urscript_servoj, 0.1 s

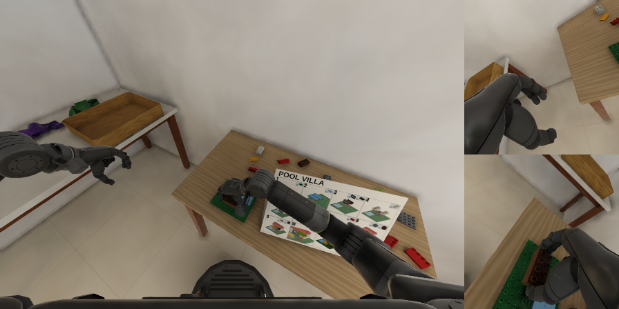R joints 30 24 -55 108 39 -67 0, 372 8 114, -1 0 -100, 51 86 -1, 58, tips 15 11 125, 24 84 125, 7 84 125, -10 43 56, -22 41 51. L joints 47 96 -51 126 79 -49 21, 371 373 312, 0 -1 -100, -97 26 -1, 50, tips 15 -14 124, 24 -79 125, 7 -80 125, -10 -40 66, -22 -39 60. Torso joints 373. Base. Head 0 47. Camera 71 2 725, 68 0 -73, 0 -100 0
servoj([0.5165, 0.4175, -0.9595, 1.8820, 0.6756, -1.1698, 0.0057]) # right
rq_move(100) # right
set_thumb([0.015, 0.011, 0.125]) # right
set_index([0.024, 0.084, 0.125]) # right
set_middle([0.007, 0.084, 0.125]) # right
set_ring([-0.010, 0.043, 0.056]) # right
set_little([-0.022, 0.041, 0.051]) # right
servoj([0.8172, 1.6823, -0.8878, 2.1915, 1.3768, -0.8475, 0.3662]) # left
rq_move(121) # left
set_thumb([0.015, -0.014, 0.124]) # left
set_index([0.024, -0.079, 0.125]) # left
set_middle([0.007, -0.080, 0.125]) # left
set_ring([-0.010, -0.040, 0.066]) # left
set_little([-0.022, -0.039, 0.060]) # left
set_torso([0.373])
set_base([0.000, 0.000, 0.0000])
set_head([0.0002, 0.8197])

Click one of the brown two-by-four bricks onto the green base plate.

servoj([0.4696, 0.4104, -0.9826, 1.7937, 0.6442, -1.0639, -0.0404]) # right
rq_move(140) # right
set_thumb([0.017, 0.033, 0.122]) # right
set_index([0.023, 0.074, 0.125]) # right
set_middle([0.006, 0.073, 0.124]) # right
set_little([-0.021, 0.041, 0.051]) # right
rq_move(122) # left
